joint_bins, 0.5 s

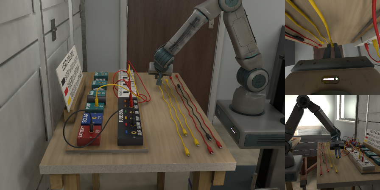R joints -4 21 -2 120 -60 62 -41, 477 -151 831, -2 -77 -63, 100 -7 6, 11. Torso joints 329. Base. Camera 672 1223 1266, -8 -93 -36, -100 7 3

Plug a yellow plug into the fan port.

136 116 134 76 186 145 115 0 128 128 128 128
